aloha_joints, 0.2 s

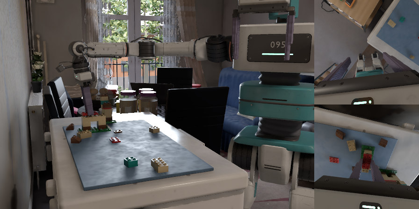R joints 65 87 -63 56 -91 99 7, 302 -701 98, -10 9 -99, -63 -78 -1, 31. L joints 122 9 -84 84 121 -103 81, 373 -15 339, 0 0 -100, 0 -100 0, 128. Torso joints 380. Base. Camera 1314 152 371, -87 -46 -19, -47 88 0
[2.130, 0.153, -1.460, 1.473, 2.115, -1.797, 1.416, 1.00, 1.142, 1.519, -1.104, 0.972, -1.587, 1.728, 0.130, 0.24, 0.380, 0.000, 0.000, 0.000]

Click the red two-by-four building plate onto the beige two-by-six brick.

[2.130, 0.153, -1.459, 1.473, 2.115, -1.797, 1.416, 1.00, 1.137, 1.521, -1.107, 0.973, -1.583, 1.721, 0.120, 0.17, 0.380, 0.000, 0.000, 0.000]
